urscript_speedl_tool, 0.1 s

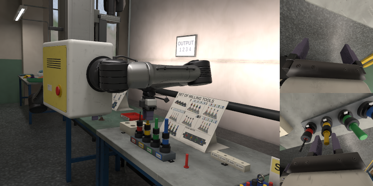R 54 292 1241, 0 100 0, 39 0 -92, 30. L -285 340 1414, 0 100 0, 62 0 -79, 94. Base. Camera 458, 0 13 99, 100 -4 0

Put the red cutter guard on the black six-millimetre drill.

speedl(in_tool([0.000, 0.016, -0.131, 0.00, 0.00, 0.00]), a=5) # right
rq_move(173) # right
speedl(in_tool([0.000, 0.000, 0.000, 0.00, 0.00, 0.00]), a=5) # left
rq_move(0) # left
set_base([0.000, 0.000, 0.00])
